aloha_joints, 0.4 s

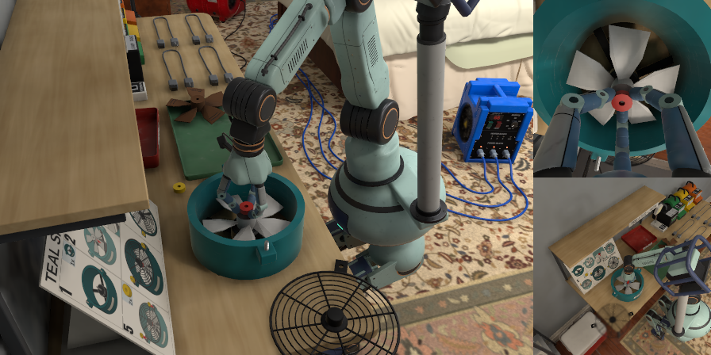R joints -37 2 105 -11 62 -131, 357 232 89, 4 -1 -100, -99 14 -4, 24, tips 0 -19 146, 18 10 146, -17 10 146. Torso joints 86. Base. Camera 529 974 772, -22 -75 -62, -96 27 1
[-0.640, 0.035, 1.826, -0.188, 1.083, -2.288, 0.17, 0.000, -0.019, 0.146, 0.018, 0.010, 0.146, -0.017, 0.010, 0.146, 0.086, 0.000, 0.000, 0.000]

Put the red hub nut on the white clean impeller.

[-0.648, 0.055, 1.804, -0.199, 1.119, -1.308, 0.06, 0.000, -0.010, 0.141, 0.006, 0.004, 0.140, -0.005, 0.002, 0.140, 0.086, 0.000, 0.000, 0.000]
